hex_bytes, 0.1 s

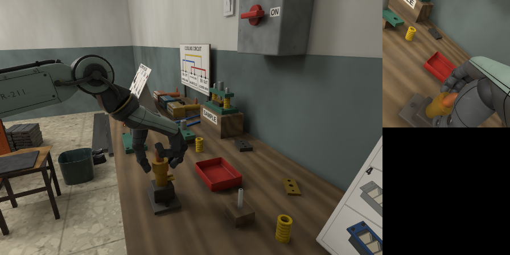R -88 285 508, 0 100 -1, 90 0 45, 45, tips 19 24 149, 31 87 150, 8 88 150, -13 48 80. Camera 396, -1 35 94, 100 3 0

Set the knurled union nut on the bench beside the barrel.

8038048008068089589CF800800800800800800800800800800800800
